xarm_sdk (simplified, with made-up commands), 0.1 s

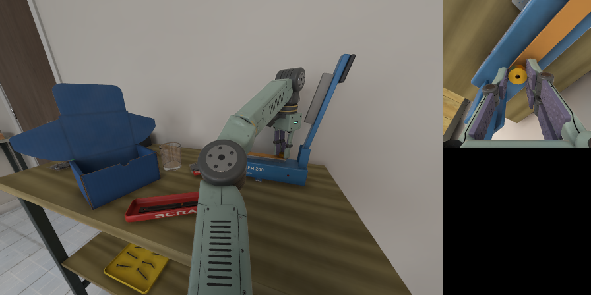R 797 -133 1180, 7 -7 -100, 86 51 2, 25. Base. Camera 248 15 1387, 93 15 -35, 16 -99 0
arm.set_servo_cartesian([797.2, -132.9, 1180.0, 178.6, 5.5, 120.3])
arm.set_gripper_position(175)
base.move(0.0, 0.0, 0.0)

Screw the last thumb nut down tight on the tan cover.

arm.set_servo_cartesian([797.1, -131.9, 1179.0, 176.5, 4.3, 93.6])
arm.set_gripper_position(114)
base.move(0.0, 0.2, 0.0)
